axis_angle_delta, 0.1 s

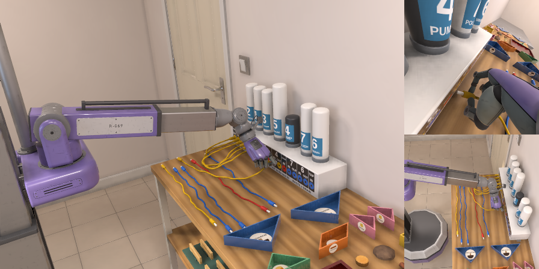R 768 -175 30, 22 14 -96, 4 -99 -13, 0, tips 17 36 105, 25 57 103, 7 33 70, -8 29 64, -17 31 56. Base. Camera -2 -1341 767, 37 85 -38, 89 -44 -11

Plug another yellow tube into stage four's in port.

position: 0.7 0.0 0.0; rotation: -0.01 0.81 0.59 0.4; thumb: 0.2 1.3 -0.9; index: -0.4 -0.9 -0.6; middle: 0.0 0.0 -0.1; ring: 0.0 0.0 -0.2; little: 0.1 0.0 0.1
base: 0.0 0.0 0.0
